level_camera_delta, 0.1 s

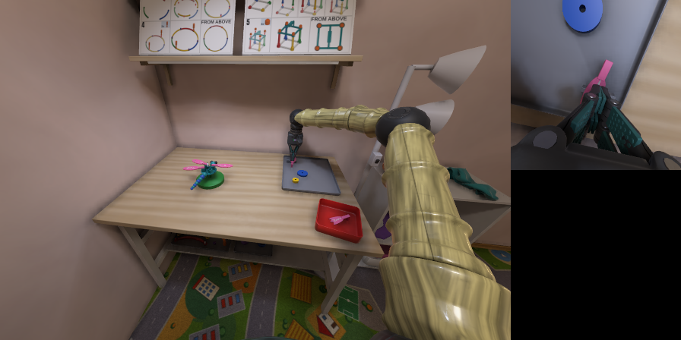R 220 489 891, 0 100 -1, -99 0 16, 0. Base. Head -19 33. Camera 531, 0 55 84, 100 0 0

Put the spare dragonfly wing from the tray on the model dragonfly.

R500498500500501500540 B500500500 E501500
